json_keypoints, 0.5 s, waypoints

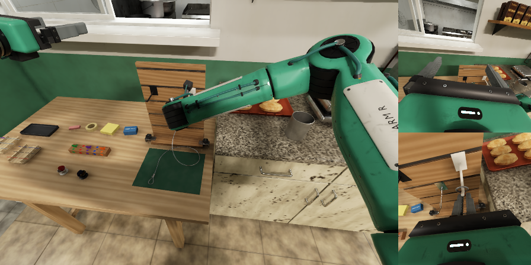R 691 22 271, 83 -13 -54, -15 -99 0, 8. L 583 297 591, 94 -33 -7, -33 -94 -3, 110. Camera 138 -1 677, 72 -3 -69, -4 -100 0
{"right": {"points": [591.0, 36.9, 336.2, 692.9, 35.7, 271.3, 688.5, 7.6, 271.1]}, "left": {"points": [469.8, 336.6, 600.1, 561.3, 235.9, 589.5, 604.4, 358.5, 593.5]}}

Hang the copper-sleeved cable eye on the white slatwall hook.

{"right": {"points": [610.9, 33.2, 313.6, 720.1, 26.5, 263.3, 717.0, 6.7, 263.1]}, "left": {"points": [469.9, 335.9, 599.7, 561.4, 235.1, 589.2, 604.5, 357.7, 593.2]}}
